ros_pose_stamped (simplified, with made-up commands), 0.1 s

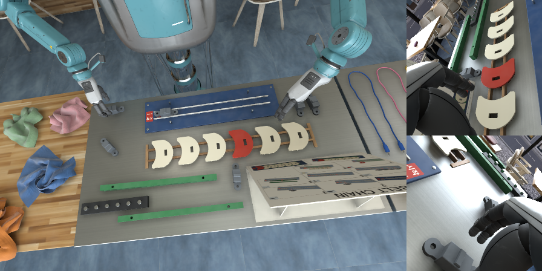R 283 -310 53, 0 0 -100, 99 15 0, 58, tips 15 10 124, 21 83 125, 4 83 125. L 451 384 153, 0 0 -100, -59 81 -1, 96, tips 15 12 123, 21 -106 124, 4 -106 125. Base. Camera 755 119 736, -38 -5 -93, 11 99 -10
right_pose: {position: {x: 0.2827, y: -0.3100, z: 0.0534}, orientation: {x: -0.653, y: -0.757, z: -0.001, w: 0.002}}
right_gripper: {position: 0.0577}
right_thumb: {thumb_x: 0.0148, thumb_y: 0.0105, thumb_z: 0.1242}
right_index: {index_x: 0.0215, index_y: 0.0830, index_z: 0.1254}
right_middle: {middle_x: 0.0036, middle_y: 0.0833, middle_z: 0.1252}
left_pose: {position: {x: 0.4514, y: 0.3839, z: 0.1532}, orientation: {x: -0.308, y: 0.951, z: -0.002, w: 0.001}}
left_gripper: {position: 0.0960}
left_thumb: {thumb_x: 0.0152, thumb_y: 0.0120, thumb_z: 0.1231}
left_index: {index_x: 0.0212, index_y: -0.1057, index_z: 0.1242}
left_middle: {middle_x: 0.0041, middle_y: -0.1062, middle_z: 0.1253}
base: {forward: 0.0000, left: 0.0000, turn_left: 0.000}

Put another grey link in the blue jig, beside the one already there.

right_pose: {position: {x: 0.2827, y: -0.3101, z: 0.0522}, orientation: {x: -0.654, y: -0.756, z: 0.001, w: 0.001}}
right_gripper: {position: 0.0530}
right_thumb: {thumb_x: 0.0148, thumb_y: 0.0144, thumb_z: 0.1242}
right_index: {index_x: 0.0215, index_y: 0.0800, index_z: 0.1254}
right_middle: {middle_x: 0.0036, middle_y: 0.0803, middle_z: 0.1252}
left_pose: {position: {x: 0.4516, y: 0.3839, z: 0.1532}, orientation: {x: -0.308, y: 0.951, z: -0.002, w: 0.001}}
